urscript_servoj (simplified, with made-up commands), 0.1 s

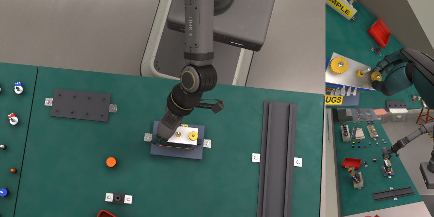R joints -122 -12 -111 113 -55 41 61, 510 -9 111, 0 -12 -99, 94 -34 4, 14, tips 8 30 102, 19 55 105, 3 58 105. Torso joints 429. Base. Camera 703 50 1344, -20 -6 -98, -27 96 -1
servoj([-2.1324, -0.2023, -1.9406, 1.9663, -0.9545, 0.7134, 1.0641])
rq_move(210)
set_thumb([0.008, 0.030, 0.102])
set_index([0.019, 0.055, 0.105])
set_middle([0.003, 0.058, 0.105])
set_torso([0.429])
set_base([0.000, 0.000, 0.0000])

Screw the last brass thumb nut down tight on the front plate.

servoj([-2.1592, -0.2302, -1.9560, 1.9449, -0.9763, 0.7461, 1.0718])
rq_move(253)
set_thumb([0.013, 0.040, 0.099])
set_index([0.018, 0.047, 0.102])
set_middle([0.003, 0.052, 0.103])
set_base([0.000, 0.000, 0.0002])
